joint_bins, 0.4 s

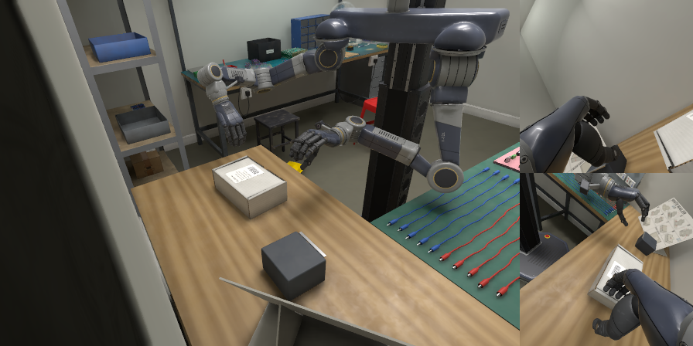R joints 60 71 -65 75 92 -102 -68, 466 -334 148, -9 -16 -98, 11 98 -17, 53, tips 15 13 124, 21 81 125, 4 81 125, -13 81 121, -28 83 109. L joints 32 22 -99 110 114 71 -105, 475 -12 179, 83 -3 -56, -56 2 -83, 52, tips 15 -13 124, 21 -80 125, 4 -80 125, -13 -81 122, -27 -83 109. Torso joints 540. Base. Camera 1056 512 637, -53 -65 -54, -74 67 -7

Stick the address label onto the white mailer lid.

142 141 120 116 141 126 109 140 128 128 128 128 128 128 128 128 128 128 128 128 128 128 128 128 128 128 127 128 127 129 137 128 128 128 128 128 128 128 128 128 128 128 128 128 128 128 129 128 128 128
